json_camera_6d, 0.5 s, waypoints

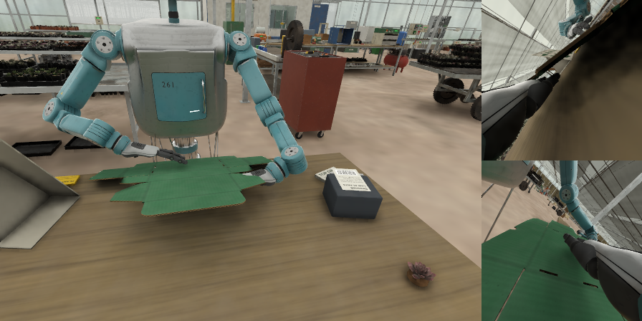R -285 42 866, 27 83 49, 96 -26 -10, 30, tips 55 104 74, 27 143 97, 4 154 102. L -12 136 745, -40 90 18, 86 30 42, 29, tips 55 -104 74, 27 -143 97, 4 -153 102. Base. Camera 1287, 3 -87 -49
{"right": {"position": [-0.285, 0.042, 0.866], "rotation": [-0.040, -0.496, 0.867, 0.961, -0.256, -0.102], "gripper": 0.030, "thumb": [0.055, 0.104, 0.074], "index": [0.027, 0.143, 0.097], "middle": [0.004, 0.154, 0.102]}, "left": {"position": [-0.012, 0.136, 0.745], "rotation": [-0.320, -0.320, 0.891, 0.858, 0.300, 0.416], "gripper": 0.029, "thumb": [0.055, -0.104, 0.074], "index": [0.027, -0.143, 0.097], "middle": [0.004, -0.153, 0.102]}, "base": [0.000, 0.000, 0.000]}

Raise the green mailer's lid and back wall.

{"right": {"position": [-0.281, 0.091, 0.878], "rotation": [-0.017, -0.490, 0.872, 0.961, -0.249, -0.121], "gripper": 0.019, "thumb": [0.055, 0.104, 0.074], "index": [0.027, 0.143, 0.097], "middle": [0.004, 0.154, 0.102]}, "left": {"position": [-0.012, 0.136, 0.745], "rotation": [-0.320, -0.321, 0.892, 0.858, 0.300, 0.416], "gripper": 0.029, "thumb": [0.056, -0.104, 0.075], "index": [0.027, -0.144, 0.096], "middle": [0.004, -0.153, 0.102]}, "base": [0.000, 0.000, 0.000]}
